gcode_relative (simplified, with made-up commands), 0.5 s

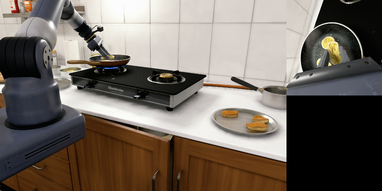R 660 296 1046, 46 -41 -78, -80 -57 -17, 35. Base. Camera -238 -602 1242, 76 56 -33, 58 -81 -1

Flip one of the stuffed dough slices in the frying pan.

G91 G1 X1.7 Y-3.5 Z20.2 A30.1 B-19.2 C-49.1 S34.6
